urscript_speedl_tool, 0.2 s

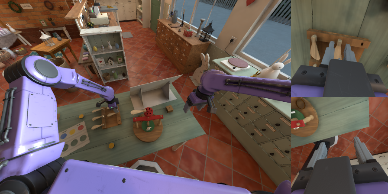R 259 461 284, 0 100 0, 98 0 19, 70. L -234 671 407, 6 100 1, 29 -1 -96, 27. Base. Camera 1530, 0 78 62, 100 0 0

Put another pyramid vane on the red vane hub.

speedl(in_tool([0.000, 0.000, 0.000, 0.00, 0.00, 0.00]), a=5) # right
rq_move(65) # right
speedl(in_tool([-0.001, 0.000, 0.002, 0.00, 0.00, 0.00]), a=5) # left
rq_move(182) # left
set_base([0.000, 0.000, 0.00])
